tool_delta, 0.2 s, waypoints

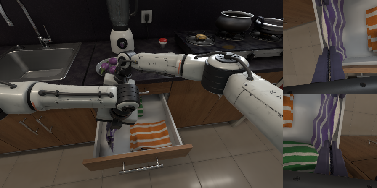R -147 462 380, -37 92 -9, -92 -38 -9, 4. L -136 463 263, -39 90 18, 92 38 9, 4. Base. Head -10 45. Camera 1229, 0 71 71, 100 0 0

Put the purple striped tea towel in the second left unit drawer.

R500506518489501498502 L495496515512499501502 B500500500 E500500
